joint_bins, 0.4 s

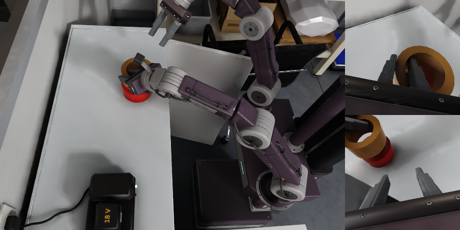R joints 38 22 59 39 87 108, 495 -325 454, 52 38 -76, 59 -81 0, 56. L joints -24 35 47 23 50 150, 602 -144 446, 54 -57 -62, -73 -68 0, 26. Torso joints 551. Camera 529 431 1147, -9 -51 -85, -100 4 8

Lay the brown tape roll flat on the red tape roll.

128 128 128 128 128 128 129 128 133 122 130 128 127 0 128
